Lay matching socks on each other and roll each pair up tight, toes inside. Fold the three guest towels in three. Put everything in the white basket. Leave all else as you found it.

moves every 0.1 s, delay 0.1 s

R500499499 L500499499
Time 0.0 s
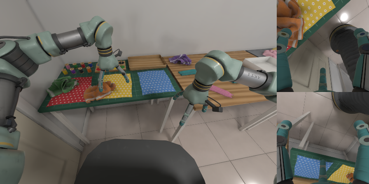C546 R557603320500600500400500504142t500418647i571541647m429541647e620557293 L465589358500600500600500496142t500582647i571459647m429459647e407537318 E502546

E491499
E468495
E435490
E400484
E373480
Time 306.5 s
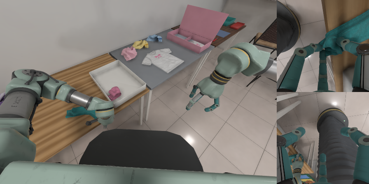C552 R566605316485598490501490400090t500447647i546526646m454526647e630549279 L446658315479597513417475550025t500543647i508495647m492495646e397569314 E503552

L494496502495501491500t500495500
L494496502495500491500t500496500
L494496502495500491500t500496500
L494496502495500491500t500496500
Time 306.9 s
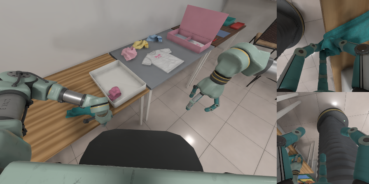C552 R566605316485598490501490400090t500447647i546526646m454526647e630549279 L445657316487599508415485551022t500537646i508495647m491495646e391567310 E503552

L494497502495500491500t500496500
L494497502495500492500t500496500
L495498502496500493500t500496500
L495498502496500494500t500496500
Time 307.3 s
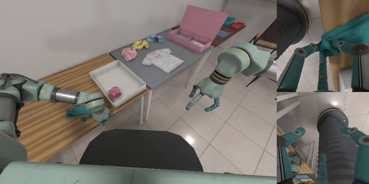C552 R566605316485598490501490400090t500447647i546526646m454526647e631549279 L443656317495600503415494552019t500533646i508495647m491495646e385566305 E503552

L495499502497500495500t500496501
L495499502497500495500
L495499502498501495500t500496501
L495500502498501496500t500496500
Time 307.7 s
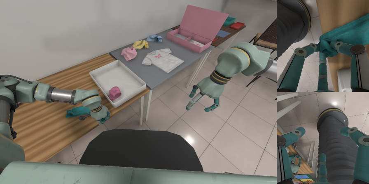C552 R566605316485598490501490400090t500447647i546526646m454526647e631549279 L442655317500600500414500552016t500528646i508495647m491495646e381565302 E503552

L495500502498501496500t500495500
L495500502497500496500t500495500
L495500502497500496500
L495500501497500495500t500496500
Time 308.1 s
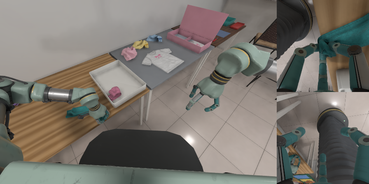C552 R566605316485598490501490400090t500447647i546526646m454526647e631549279 L441655318504600497415505552012t500522646i508495647m492495646e379565300 E503552

L495500501497500495500t500496500
L495500501497500495500t500496501e495498495
L495500502497500495500e495496496
L495501502496501494500t500496501e496498496
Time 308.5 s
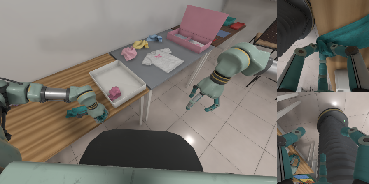C552 R566605316485598490501490400090t500447647i546526646m454526647e631549279 L440655319509599494415510552009t500517646i508495647m492495646e377564298 E503552

L495501502496501494500t500495500
L496501501497501495500t500495500m500501500
Lt500499500i498503499m502502499
L498501499499500498500t500495497i491507495m508506495
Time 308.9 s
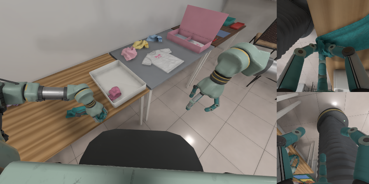C552 R566605316485598490501490400090t500447647i546526646m454526647e631549279 L438655320514599491417517553007t500513647i508493647m492493647e375563296 E503552

Lt500490495i486510491m514510491
Lt500489494i485511490m515511490
Lm513510491
hold
hold
